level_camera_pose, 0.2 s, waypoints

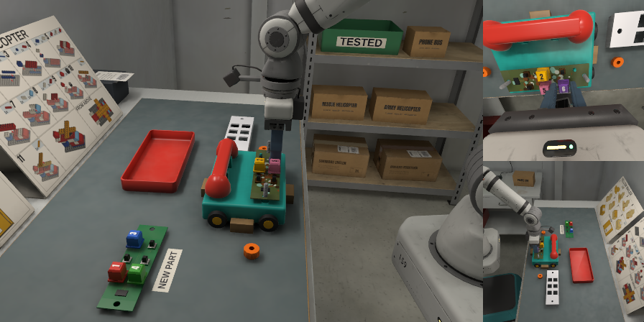R 74 373 692, 1 100 0, 9 0 100, 26. Camera 464, 1 49 87, 100 -2 0
R518593423501600500509500600026

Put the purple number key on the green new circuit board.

R518593423501600500509500600012
